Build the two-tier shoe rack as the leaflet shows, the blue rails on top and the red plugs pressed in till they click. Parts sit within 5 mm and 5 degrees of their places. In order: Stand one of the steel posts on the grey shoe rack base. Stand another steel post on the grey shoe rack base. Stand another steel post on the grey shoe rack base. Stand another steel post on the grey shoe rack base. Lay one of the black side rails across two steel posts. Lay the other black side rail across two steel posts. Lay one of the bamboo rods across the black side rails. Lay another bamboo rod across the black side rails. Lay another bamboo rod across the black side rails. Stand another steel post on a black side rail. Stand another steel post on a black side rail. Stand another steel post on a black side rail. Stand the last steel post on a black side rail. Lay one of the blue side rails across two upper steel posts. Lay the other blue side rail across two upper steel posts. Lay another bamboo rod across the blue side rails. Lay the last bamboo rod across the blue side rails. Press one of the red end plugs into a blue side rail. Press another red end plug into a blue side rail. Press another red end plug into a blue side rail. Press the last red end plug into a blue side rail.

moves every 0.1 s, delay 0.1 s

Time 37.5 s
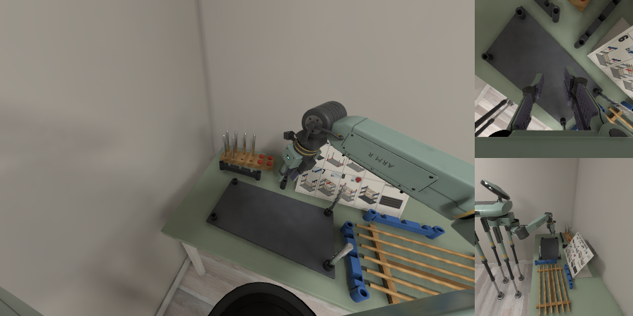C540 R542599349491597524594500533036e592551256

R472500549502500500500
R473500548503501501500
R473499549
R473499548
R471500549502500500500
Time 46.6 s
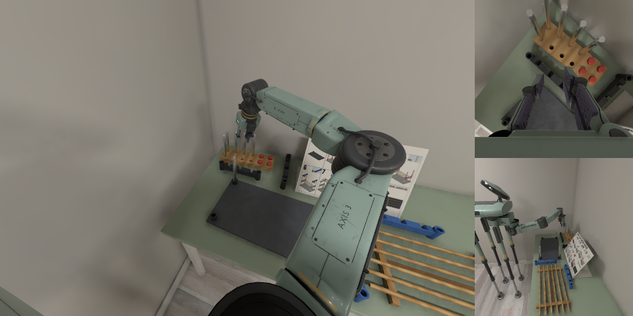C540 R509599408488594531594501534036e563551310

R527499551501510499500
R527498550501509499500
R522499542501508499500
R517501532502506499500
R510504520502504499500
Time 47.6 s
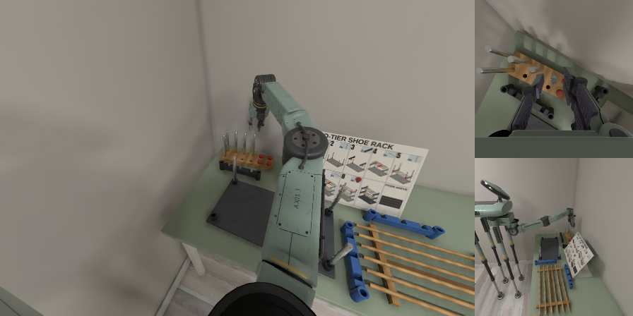C540 R524600436494594534599500517036e541558327

hold
hold
R500513500
R499527500
R499536500
R499533500
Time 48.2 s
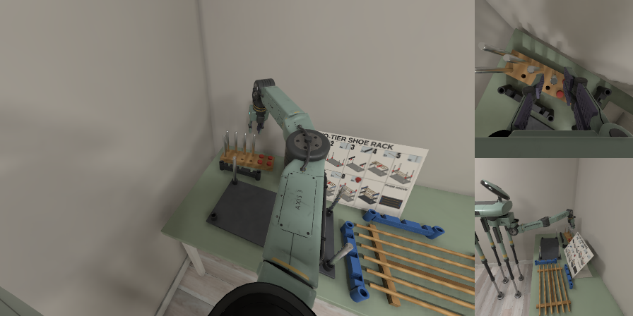C540 R524606436495594534599500517036e543561327

R500526500
R500517500
R500509500
hold
hold
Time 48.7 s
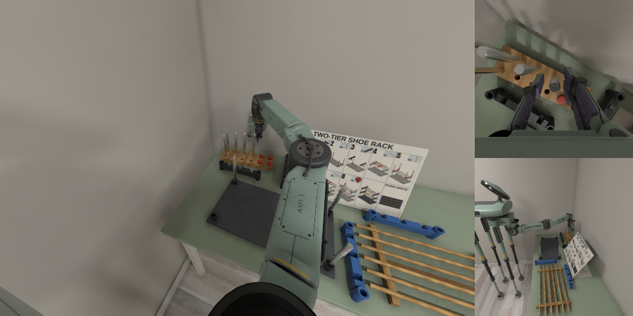C540 R524618436494594534599500517036e545566326

R500499500500500500464
hold
R500500500
hold
hold
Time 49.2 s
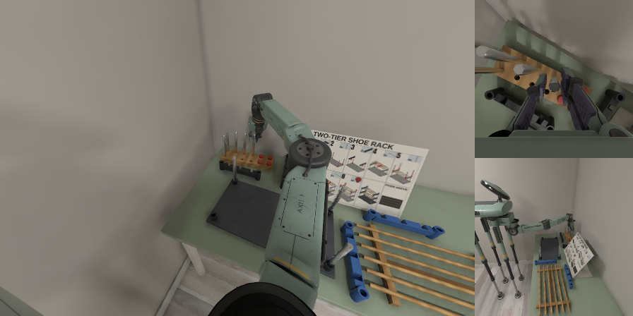C540 R524618436494594534599500517021e545566326

hold
hold
hold
hold
hold
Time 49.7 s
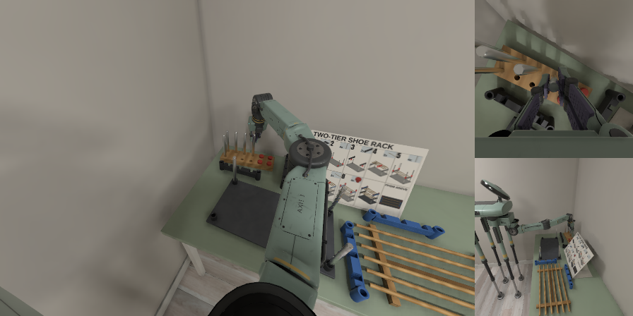C540 R524618436494594534599500517015e545566326

R500488500
R499475498
R498461490500499500500
R497459479
R496467464500498500500
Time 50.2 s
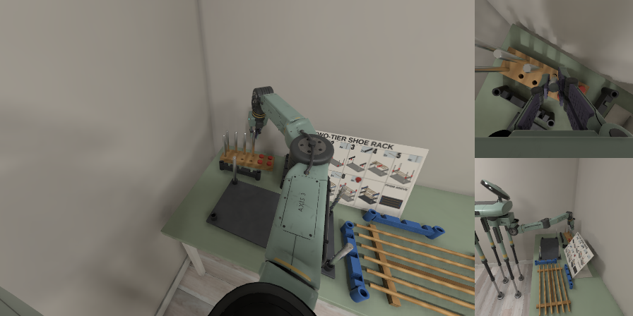C540 R523609434494594534598500517015e546561325

R495480452
R495493445499498501500
R493498443498498501500
R491501442498497501500
R490502444
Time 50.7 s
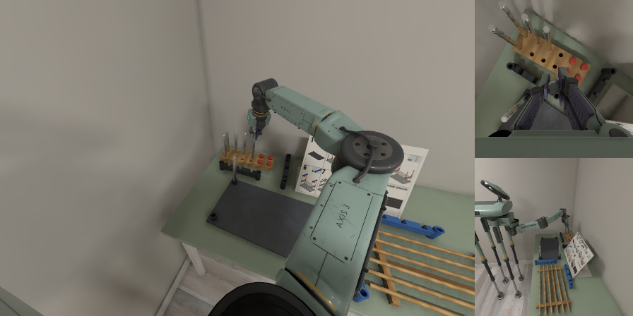C540 R521599410494594535598499520015e565551308

R487503444498498500500e524496470
R484503444498498500500e523507475
R480502446499498501500e519508479
R478502449499498501500e514501480
R473502449499497500500
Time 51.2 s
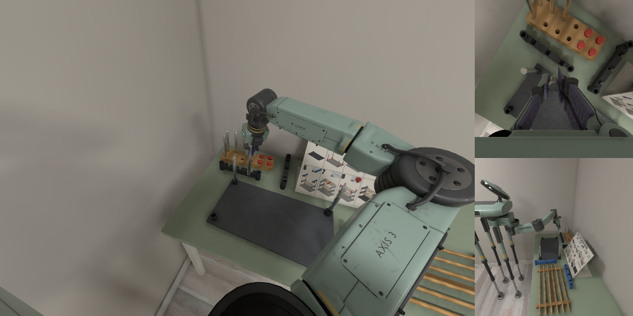C540 R513600382492594534597500524015e578550293

R470502451499497500500e504495489
R467502453e503507500
R465502455499498501500e500509506
R462502456499498501500e495499508
R462502458499498500500
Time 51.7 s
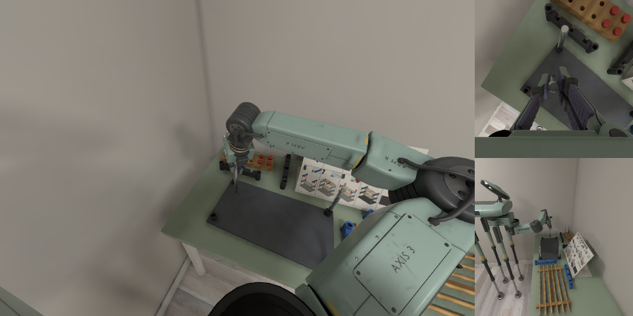C540 R497601357491594534596500527015e580550289

R463501460499498500500e488498517
R465502462499497500500e488506522
R474503471e489506519
R481503479
R489505489
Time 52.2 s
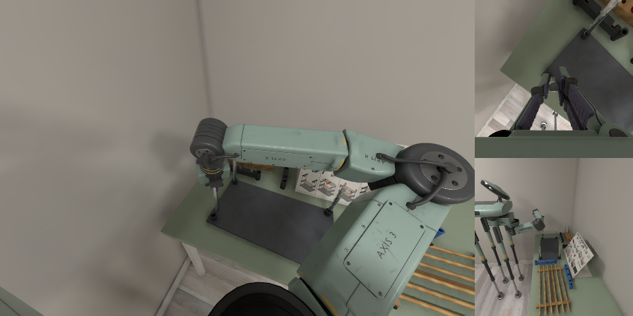C540 R481602338490594533595499531015e574549297

R496506496
R500506500
R500505500
hold
hold
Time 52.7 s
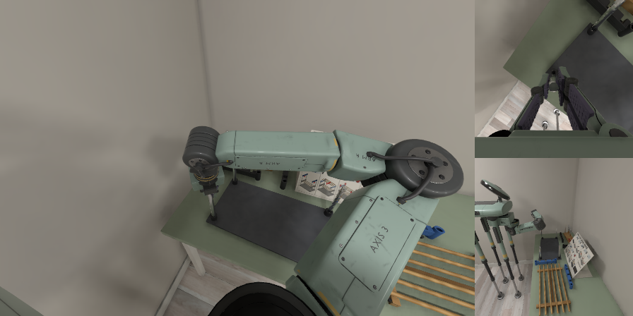C540 R477605334490594532595500531015e573549299

hold
R498504506
R497509512
R497512509
R499513504
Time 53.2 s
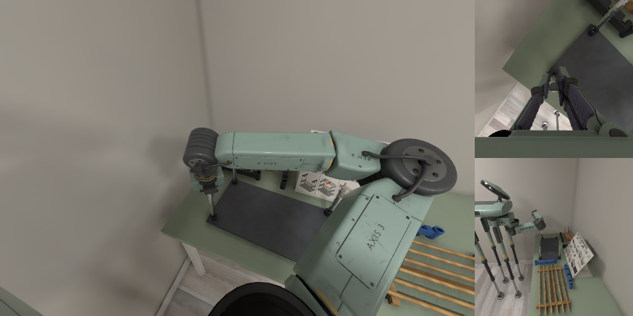C540 R477607337490594532595500531015e572549301

R500514500
R500515500
R500515500
R500513499
R500508499
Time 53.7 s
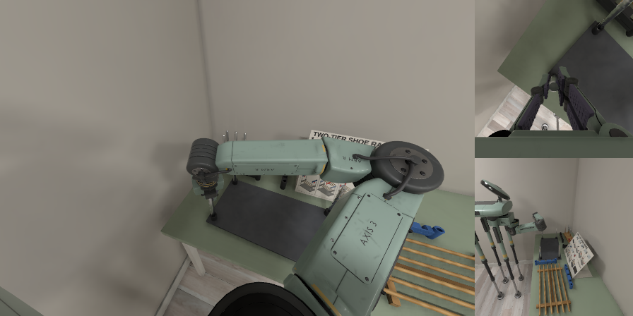C540 R476614338490594532595500531015e572552302

hold
hold
R500500500500500500500
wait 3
R500501500500500500521
hold
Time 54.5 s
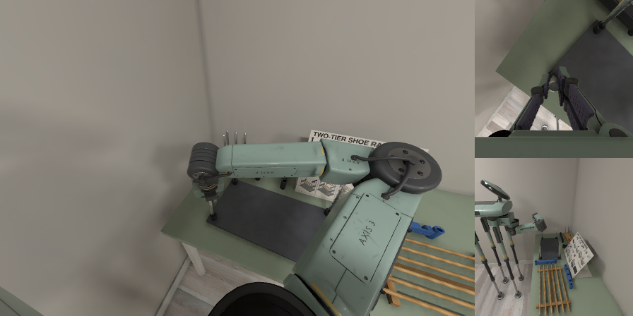C540 R476616338490594533595500531015e572553303

hold
hold
hold
hold
R500499501
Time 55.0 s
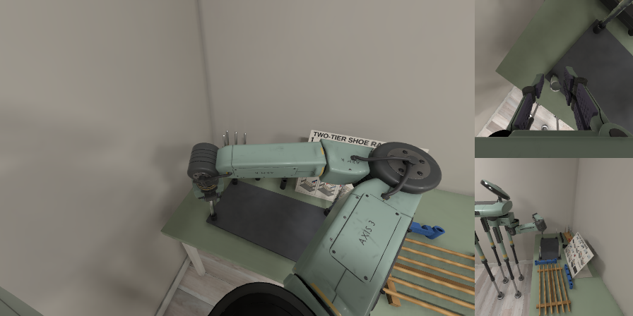C540 R476616337490594533595500531036e572553303

R500492500
R500482500
R502469501499501500500
R504461503498502499500
R516465513498505498500
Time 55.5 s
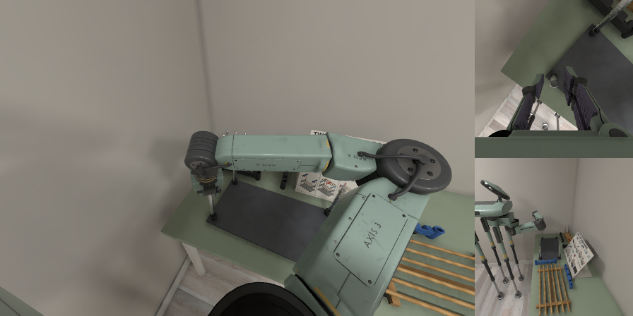C540 R477606338490594532595500530036e572550301

R529478523497507498506
R539493531496509498500
R542505533495509497500
R542513532496509497500
R542516532496509497500
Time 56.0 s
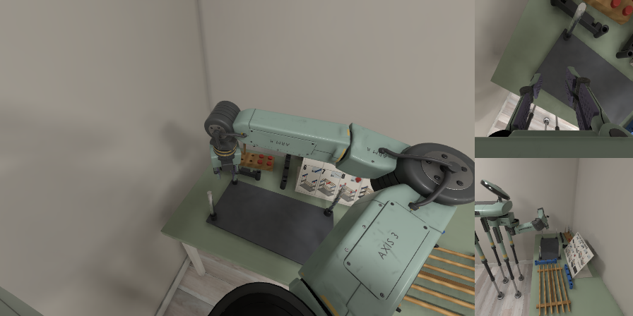C540 R493600351498596526598498517042e575548295

R541516532496509497500
R541516532496509498500e504512501
R541516532497509498500
R541516532497509498500
R541517532496509497500
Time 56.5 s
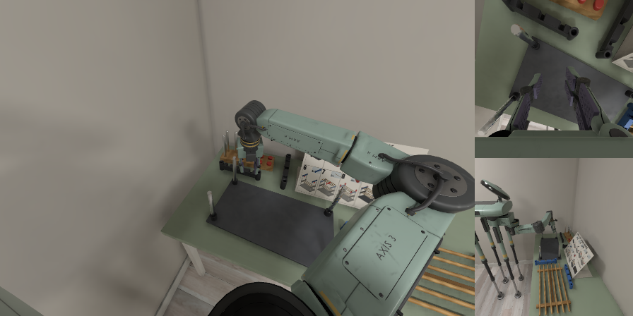C540 R515609367504598519600495502042e578554294

R540516531496509498500
R541516532496509498500
R541516532496509498500
R540516532496509498500
R540516532496509498500
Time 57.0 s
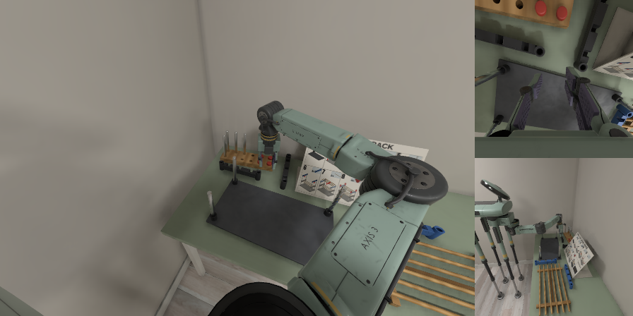C540 R536617384509599509599492486042e576558299

R540516532496509499500
R540516532496509499500
R539516531497509499500
R535514528497508499500
R528512523498506499500
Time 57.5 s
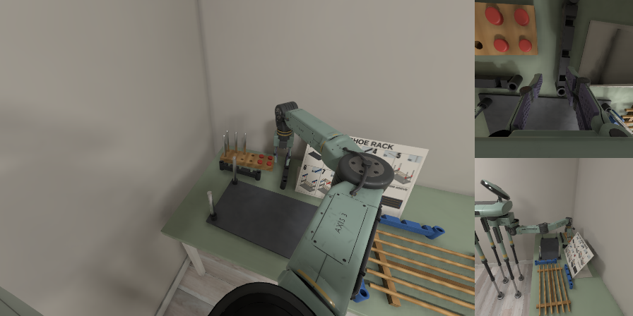C540 R557625400510599499595490471042e568565310

R520510518499505499500
R511509510
R504507504500501499500
R500506501
R499505501
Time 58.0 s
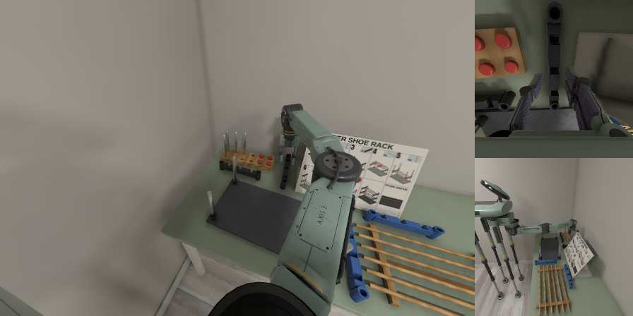C540 R565630406511599495593488466042e560570318

R499503501
hold
hold
hold
R501512498
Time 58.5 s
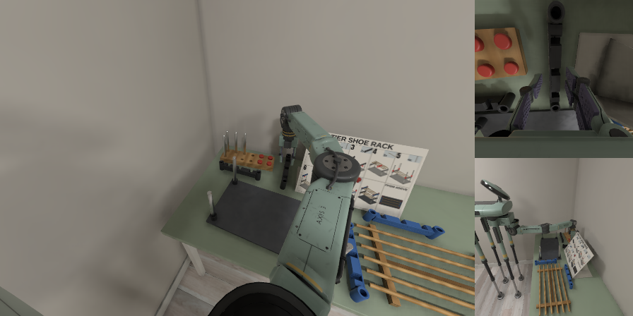C540 R565631406511599496593488466042e560570318

R502524496
R503531496
R503529498500499500500
R503524498
R502517499
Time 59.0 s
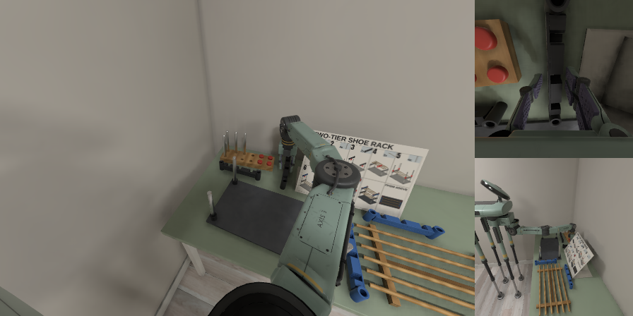C540 R566643405511599495593488466042e562575317

R501509500
hold
R500500500
R500500500500500500460
R500500500500500500460
R500500500500500500460
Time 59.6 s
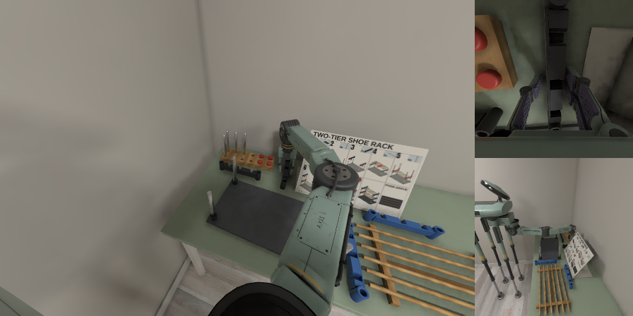C540 R566647405511599496593488466042e562578317

R500500500500500500462
hold
hold
hold
hold
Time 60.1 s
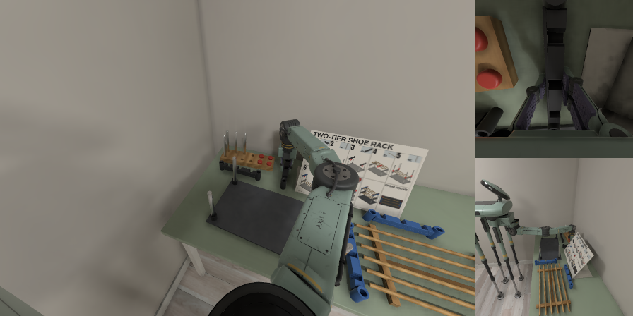C540 R566647405511599496593488466026e562578317

hold
hold
R496488497
R490476494500501500500
R478467488501501501500
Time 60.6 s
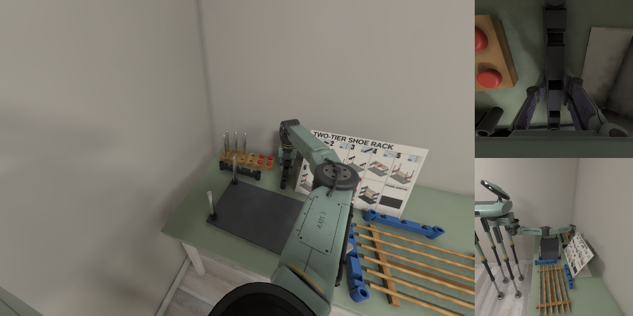C540 R566645404511599495593488467025e563577317

R465466481501501502500
R458466477500501502500
R457469476499501502500
R455471476500501503500
R455472475500501503500e505487492
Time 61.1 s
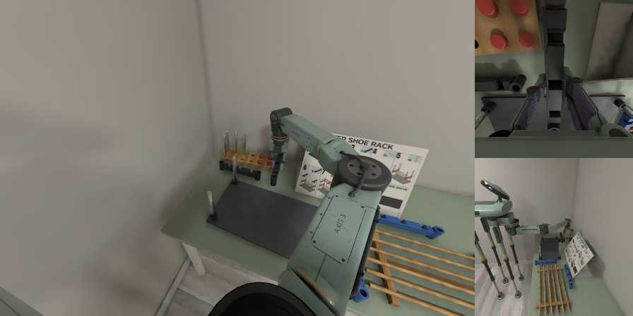C540 R549629395509600497593490465025e569566310

R455472475500501503500
R453471475500501502500
R454471475500501502500
R454471475500501503500
R454471475500502503500
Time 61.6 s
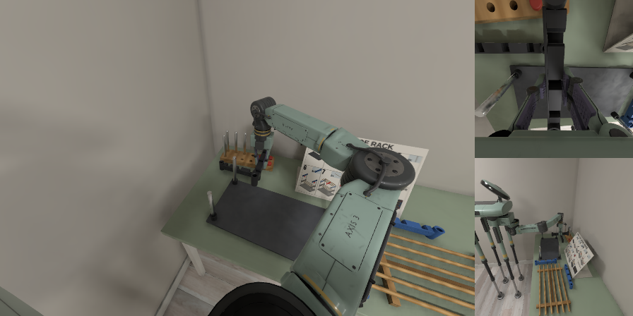C540 R525614382506600499593494463025e570558307

R453471476
R452471475500501502500
R454473476500501502500
R456476476500501503500
R457481477
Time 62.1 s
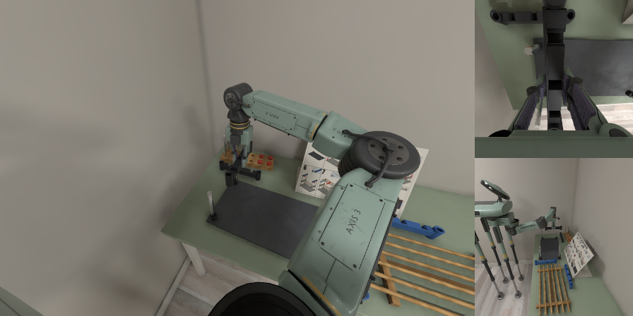C540 R504601370503600499592497461025e565549308

R467493482500501502500
R478503489
R490506495
hold
hold
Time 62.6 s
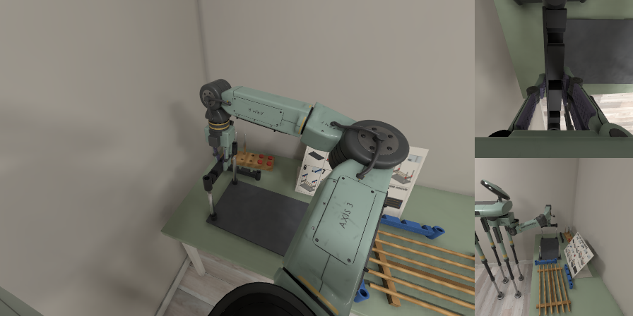C540 R487597361500600500591499460025e560546310

hold
R500503501
R500507501
R500511500
R500512500
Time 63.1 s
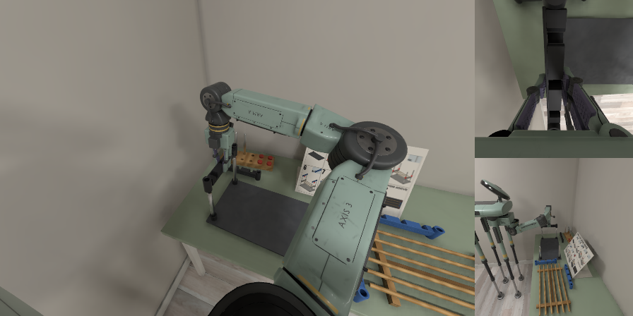C540 R487599361500600499591500460025e561547310

R500514500e503510502
R500515500
R500515499
R500513500
R500508500
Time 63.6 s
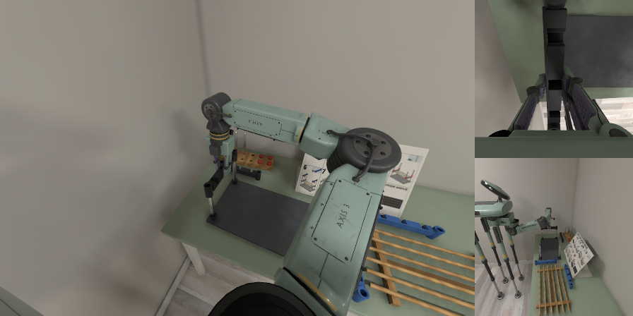C540 R487605361500600500591500460025e562550311

hold
hold
R500501500500500500516
hold
hold
hold
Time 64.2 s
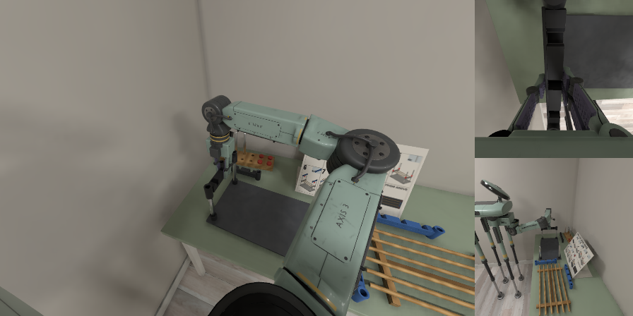C540 R487607361500600500591499460029e562551312

hold
hold
R500494500
R500483500
R500471501501503500500
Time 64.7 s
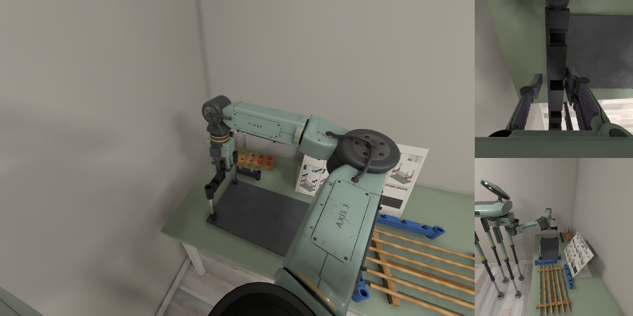C540 R487607361500600500591500460042e562551311

R499463502501508500500
R499462507502513499500
R497465516502517499500
R495478526502519498500e480492511
R493492534502520498500e478507520
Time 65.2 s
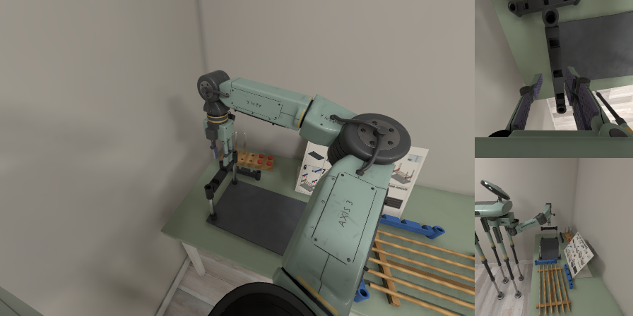C540 R486590364501600502584500445042e558541310

R493506536502519498500e477510521
R493513536502519498500e477508518
R493517535502519498500
R493519534502519498500
R494520534502519497500
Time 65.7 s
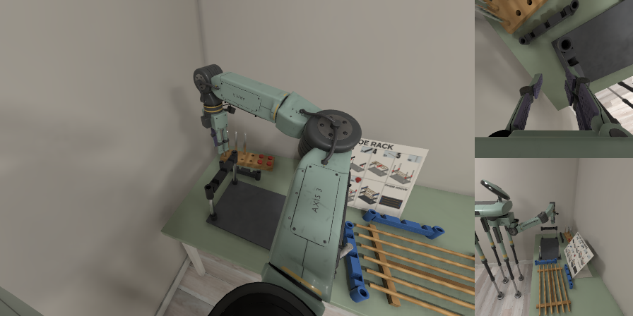C540 R483591382505600503559499419042e545545320

R494520534503519497500
R494520534502519497500
R495521534502519497500
R498524532502519497500
R503527529502520497500
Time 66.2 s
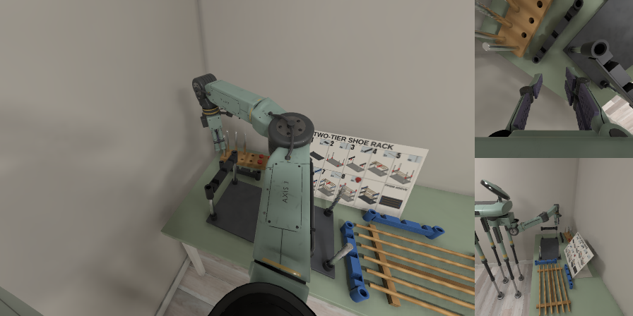C540 R480601400511599502528499404042e529551328

R510529524502520497500
R516531517501519497500
R522531509501518497500
R526529501501519497500
R528526495500519497500
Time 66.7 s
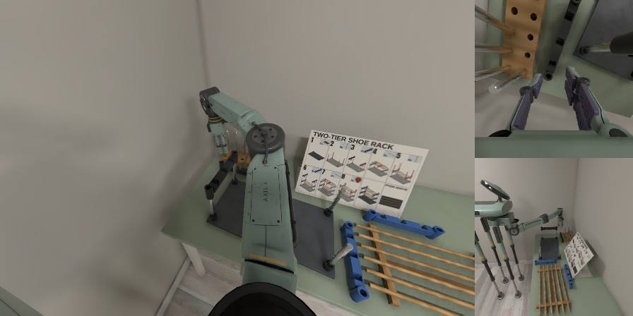C540 R485616410517599498493499400042e520560333

R528522492500518498500e520503497
R524519491500515498500
R518515493500511499500
R511512495499507499500
R505509498
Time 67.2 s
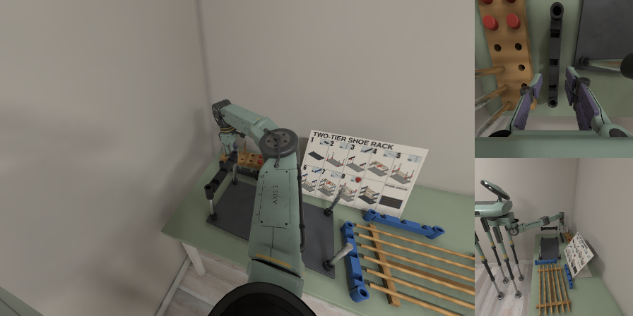C540 R498627407519598493465500406042e529562332

R500507499
R499505500
R500504500
hold
hold
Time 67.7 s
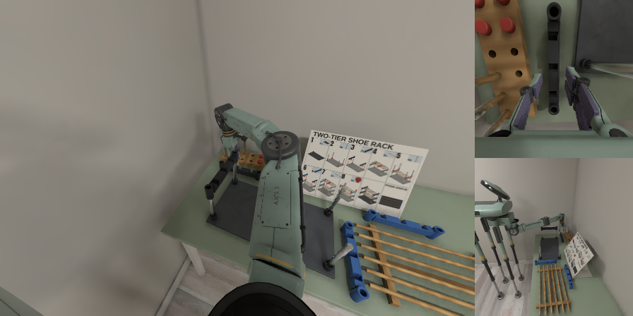C540 R499631406519598492463500407042e530564332

hold
R508509497
R515520494
R513529495
R505531498
